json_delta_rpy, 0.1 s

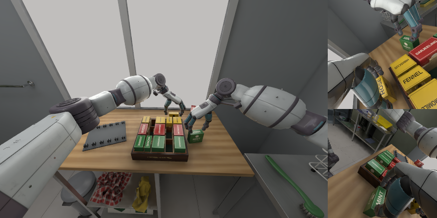R 683 -166 1009, 0 1 -100, -19 98 0, 57, tips 21 19 153, 30 96 155, 6 96 155. L 870 -45 984, 1 1 -100, 3 100 1, 82, tips 21 -5 154, 30 -108 155, 6 -107 155. Base. Head 2 32. Camera 222 3 1424, 85 3 -53, 3 -100 0

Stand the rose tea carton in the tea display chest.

{"left": {"grip": 0.66, "thumb": {"thumb_x": 0.1, "thumb_y": -1.1, "thumb_z": 0.0}}}
